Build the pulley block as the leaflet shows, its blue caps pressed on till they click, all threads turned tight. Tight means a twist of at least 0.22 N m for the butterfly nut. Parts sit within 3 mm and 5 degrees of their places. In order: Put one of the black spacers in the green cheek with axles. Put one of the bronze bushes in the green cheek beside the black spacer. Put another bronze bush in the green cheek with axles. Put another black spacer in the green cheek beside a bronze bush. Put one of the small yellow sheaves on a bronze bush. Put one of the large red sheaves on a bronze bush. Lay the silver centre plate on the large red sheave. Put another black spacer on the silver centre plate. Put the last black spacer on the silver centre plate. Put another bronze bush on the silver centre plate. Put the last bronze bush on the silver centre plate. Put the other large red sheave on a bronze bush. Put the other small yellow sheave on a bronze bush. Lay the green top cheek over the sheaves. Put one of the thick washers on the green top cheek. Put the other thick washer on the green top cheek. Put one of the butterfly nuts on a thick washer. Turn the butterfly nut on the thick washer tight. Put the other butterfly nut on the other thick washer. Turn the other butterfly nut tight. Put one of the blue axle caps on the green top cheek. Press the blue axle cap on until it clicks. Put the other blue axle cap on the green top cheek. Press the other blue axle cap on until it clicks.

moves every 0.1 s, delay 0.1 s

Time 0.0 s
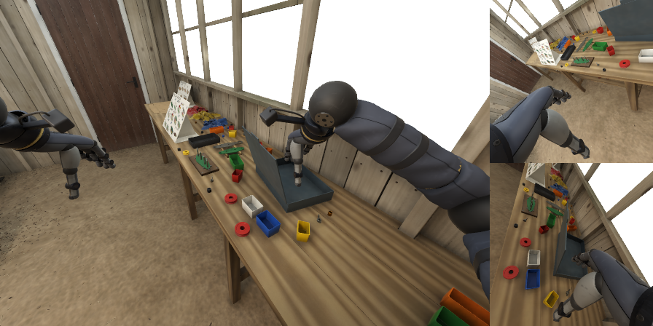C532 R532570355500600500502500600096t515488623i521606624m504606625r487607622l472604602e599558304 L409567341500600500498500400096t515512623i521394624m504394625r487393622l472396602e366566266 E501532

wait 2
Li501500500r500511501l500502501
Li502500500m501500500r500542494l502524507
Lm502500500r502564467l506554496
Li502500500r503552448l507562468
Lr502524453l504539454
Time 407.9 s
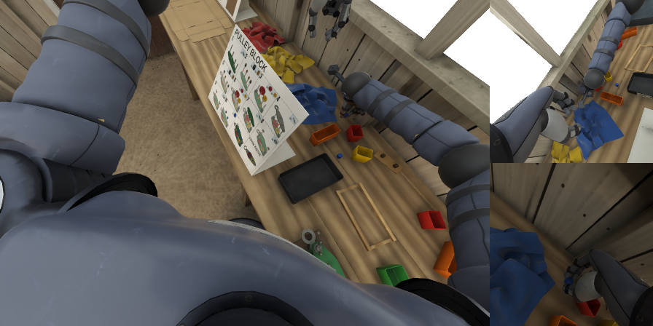C566 R597644367500600500586499550009t515534625i524556626m506559626r490540560l479540554e605578280 L550577377500600500401500511024t515473624i524434625m506434625r490460566l479461560e460535340 E520566

R474470466500483501500
R474469466500482500500e524486478
R474468467499481500500r499501499l500501499e522482480
R476467469499481501500
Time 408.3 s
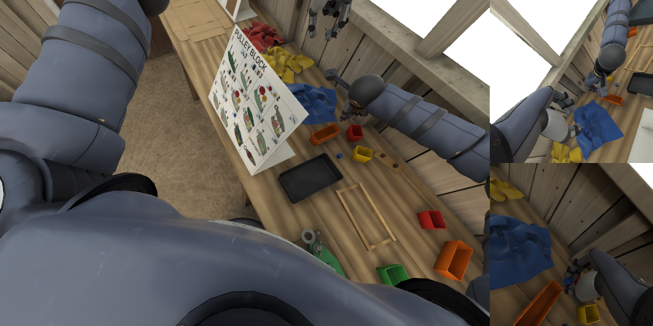C566 R586631353501600501571499570009t515534625i524556626m506559626r490541557l479540552e617573270 L549577377500600500401500511024t515473624i524434625m506434625r490460566l479461560e460535340 E520566

R477465471499482501500
R479464475499482500500r500502499l500501499
R481462480500481500500
R481461486500481501500e508481492
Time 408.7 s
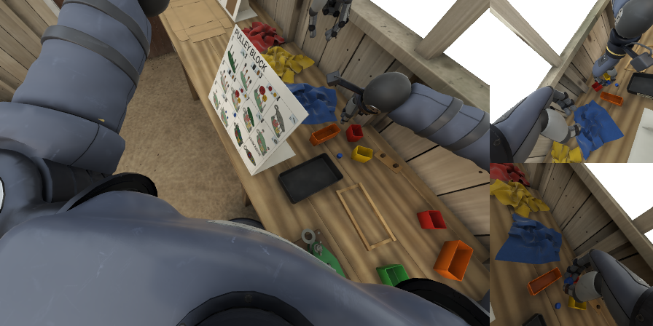C566 R576616340500600500550500587009t515534625i524556626m506559626r490542556l478542551e624566263 L549577377500600500401500511024t515473624i524434625m506434625r490460566l479461560e460535340 E520566

R480460491499481501500e504479498
R479460496499481500500e501480503
R478459500500482500500e498480507
R478459503500482501500e496480509
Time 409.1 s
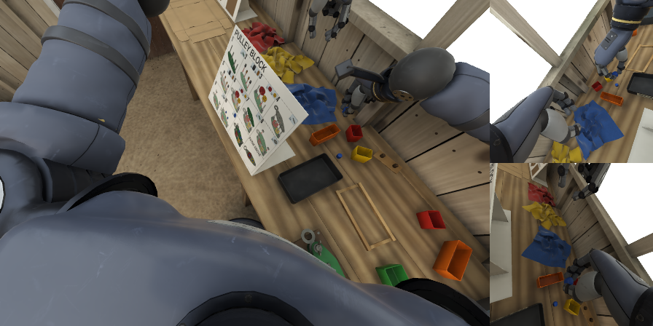C566 R568599336500600500524500597009t515534625i524556626m506559626r490543556l478542551e626558261 L549577377500600500401500511024t515473624i524434625m506434625r490460566l479461560e460536340 E520566

R478459505500482501500
R481463505500484500500
R485471504500487500500
R491482502500492500500
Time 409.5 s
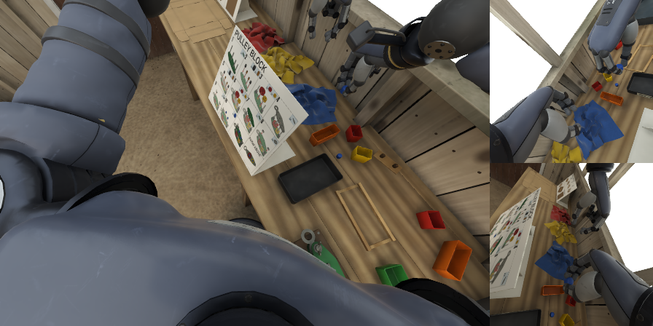C566 R559582337500600500498500600009t515534625i524556626m506559626r490543556l478542551e624551266 L549578377500600500401500511024t515473624i524434625m506434625r490460566l479461560e460536340 E520566

R496492501
hold
R500500500500500501500
hold
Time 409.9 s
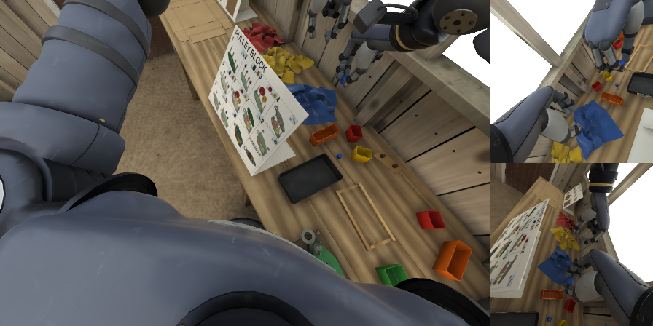C566 R557577338500600500491500600009t515534625i524556626m506559626r490543556l478542551e623549267 L549578377500600500401500511024t515473624i524434625m506434625r490460566l479461560e460536340 E520566

hold
hold
hold
B497500494
B492500484
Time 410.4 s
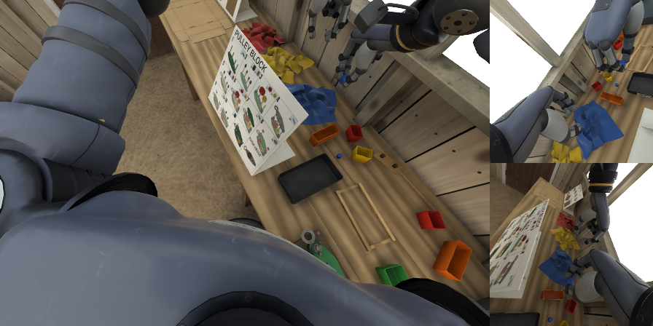C566 R556578338500600500491500600009t515534625i524556626m506559626r490543556l478542551e623549267 L550578377500600500401500511024t515473624i524434625m506434625r490460566l479461560e460536340 E520566

B486500471
R502499496 L502498496 B480501460
B475501449
L502498496 B471502441
